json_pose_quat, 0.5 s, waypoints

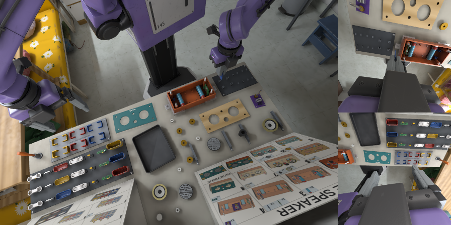R 334 -482 287, 0 0 -100, 0 -100 0, 94. L 401 33 128, 0 0 -100, -22 -98 0, 4. Base. Camera 643 -291 685, -36 11 -93, 54 83 -11
{"right": {"position": [0.334, -0.482, 0.287], "rotation": [0.001, 1.000, 0.000, 0.000], "gripper": 0.094}, "left": {"position": [0.401, 0.033, 0.128], "rotation": [0.000, -0.994, 0.110, -0.002], "gripper": 0.004}, "base": [0.000, 0.000, 0.000]}

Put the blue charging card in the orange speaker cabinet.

{"right": {"position": [0.335, -0.483, 0.286], "rotation": [0.000, 1.000, 0.000, 0.000]}, "left": {"position": [0.365, -0.140, 0.146], "rotation": [0.000, -0.994, 0.111, -0.002], "gripper": 0.000}}
